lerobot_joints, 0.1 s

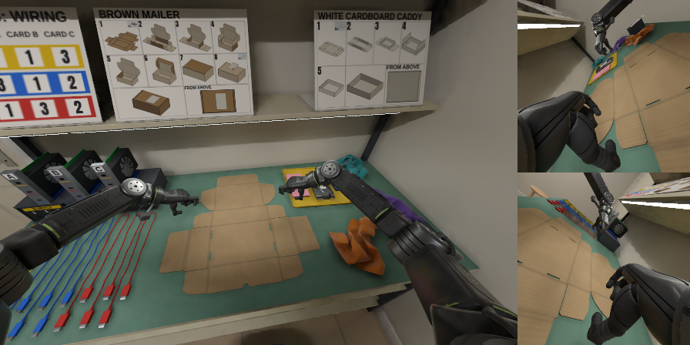R joints 45 40 -43 72 98 -63 -62, 586 -201 95, 8 22 -97, 35 91 24, 29, tips 13 11 91, 13 68 92, 5 36 62, -8 34 55, -18 33 50. L joints 68 46 -86 70 127 -47 -70, 589 197 85, 6 -19 -98, -35 92 -20, 29, tips 13 -11 91, 13 -68 91, 5 -37 63, -9 -33 55, -18 -32 50. Torso joints 750. Base. Head -8 40. Camera 139 -11 629, 75 -11 -65, -14 -99 0
{"right_j1.pos": 45.4, "right_j2.pos": 40.4, "right_j3.pos": -42.8, "right_j4.pos": 71.8, "right_j5.pos": 98.2, "right_j6.pos": -63.2, "right_j7.pos": -62.4, "right_grip.pos": 36, "right_thumb_x.pos": 13.2, "right_thumb_y.pos": 11.0, "right_thumb_z.pos": 90.9, "right_index_x.pos": 13.1, "right_index_y.pos": 68.0, "right_index_z.pos": 91.6, "right_middle_x.pos": 4.8, "right_middle_y.pos": 36.4, "right_middle_z.pos": 62.1, "right_ring_x.pos": -8.2, "right_ring_y.pos": 33.7, "right_ring_z.pos": 55.4, "right_little_x.pos": -18.3, "right_little_y.pos": 33.1, "right_little_z.pos": 49.7, "left_j1.pos": 68.2, "left_j2.pos": 46.2, "left_j3.pos": -85.7, "left_j4.pos": 69.6, "left_j5.pos": 127.2, "left_j6.pos": -46.6, "left_j7.pos": -70.2, "left_grip.pos": 36, "left_thumb_x.pos": 13.3, "left_thumb_y.pos": -10.9, "left_thumb_z.pos": 90.9, "left_index_x.pos": 12.8, "left_index_y.pos": -68.4, "left_index_z.pos": 91.3, "left_middle_x.pos": 4.9, "left_middle_y.pos": -36.8, "left_middle_z.pos": 62.8, "left_ring_x.pos": -8.6, "left_ring_y.pos": -33.3, "left_ring_z.pos": 55.3, "left_little_x.pos": -18.4, "left_little_y.pos": -32.4, "left_little_z.pos": 50.1, "t1.pos": 749.8, "forward.pos": 0.0, "left.pos": 0.0, "turn_left.pos": 0.0, "pan.pos": -8.3, "tilt.pos": 40.3}

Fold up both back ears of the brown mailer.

{"right_j1.pos": 45.6, "right_j2.pos": 32.5, "right_j3.pos": -43.9, "right_j4.pos": 57.9, "right_j5.pos": 97.0, "right_j6.pos": -62.1, "right_j7.pos": -72.4, "right_grip.pos": 36, "right_thumb_x.pos": 13.3, "right_thumb_y.pos": 10.9, "right_thumb_z.pos": 90.9, "right_index_x.pos": 12.6, "right_index_y.pos": 68.6, "right_index_z.pos": 91.3, "right_middle_x.pos": 4.8, "right_middle_y.pos": 36.4, "right_middle_z.pos": 62.0, "right_ring_x.pos": -8.5, "right_ring_y.pos": 33.4, "right_ring_z.pos": 55.3, "right_little_x.pos": -18.1, "right_little_y.pos": 33.1, "right_little_z.pos": 49.7, "left_j1.pos": 62.3, "left_j2.pos": 38.9, "left_j3.pos": -82.6, "left_j4.pos": 57.7, "left_j5.pos": 128.8, "left_j6.pos": -47.4, "left_j7.pos": -79.0, "left_grip.pos": 36, "left_thumb_x.pos": 13.3, "left_thumb_y.pos": -10.8, "left_thumb_z.pos": 90.8, "left_index_x.pos": 12.6, "left_index_y.pos": -68.4, "left_index_z.pos": 91.2, "left_middle_x.pos": 4.8, "left_middle_y.pos": -36.5, "left_middle_z.pos": 62.0, "left_ring_x.pos": -8.6, "left_ring_y.pos": -33.4, "left_ring_z.pos": 55.9, "left_little_x.pos": -18.0, "left_little_y.pos": -32.3, "left_little_z.pos": 50.7, "t1.pos": 749.8, "forward.pos": -0.2, "left.pos": -0.1, "turn_left.pos": 0.0, "pan.pos": -8.3, "tilt.pos": 40.3}
